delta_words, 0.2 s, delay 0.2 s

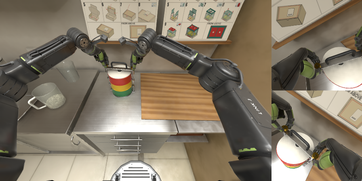R -16 324 517, -19 98 -4, -13 1 99, 19, tips 14 30 124, 24 64 125, 6 63 125, -10 40 65, -21 39 59. L -192 322 541, 20 98 1, 3 0 -100, 15, tips 15 -31 124, 23 -60 124, 5 -63 125, -10 -40 63, -21 -39 57. Base. Head 0 46. Camera 546, 0 72 69, 100 0 0

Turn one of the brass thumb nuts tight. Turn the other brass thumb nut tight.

R left 1 up 1 away 1 cw 19 close 18t505529489i497483494m500484493r500500495l501500496 L left 1 up 1 away 1 tipaway 0 close 15t502476491i498509497m500512495r500500496l500500497 B500500500
